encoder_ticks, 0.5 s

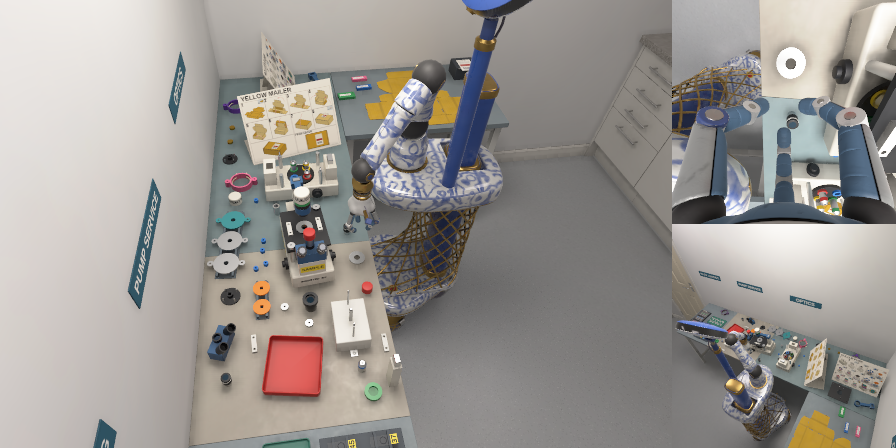R joints -86 27 -41 124 29 39 50, 293 287 953, 0 0 -100, 90 -43 0, 38, tips 0 -27 146, 23 14 146, -23 13 147. Torso joints 592. Base. Camera 507 1275 2093, -9 -66 -75, -99 13 0
1068,2360,1581,3459,2378,2487,2620,38,0,-27,146,23,14,146,-23,13,147,592,0,0,2048

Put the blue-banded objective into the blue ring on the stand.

1068,2360,1581,3459,2378,2486,2619,38,0,-27,146,23,14,146,-23,13,147,592,-2,80,2051
